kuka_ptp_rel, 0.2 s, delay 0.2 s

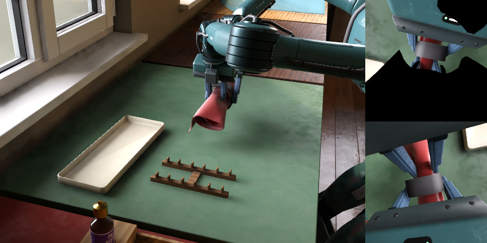R joints 108 26 -121 97 -61 44 146, 464 -21 874, 0 42 -91, 100 -1 0, 70. L joints 100 26 -105 94 107 -61 -28, 470 15 897, 0 -34 -94, -100 2 -1, 29. Torso joints 329. Base. Camera 222 1093 1380, 27 -85 -46, -95 -32 2

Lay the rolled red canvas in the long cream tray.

R: PTP_REL {A1 -0.03, A2 -0.16, A3 0.02, A4 -0.15, A5 0.03, A6 0.05, A7 0.03}
R: GRIP(64.3)
L: PTP_REL {A1 -0.04, A2 0.10, A3 0.05, A4 -0.05, A5 0.06, A6 -0.03, A7 -0.15}
L: GRIP(24.0)
SET_base({forward 1.0, left 13.3, turn_left 1.05})
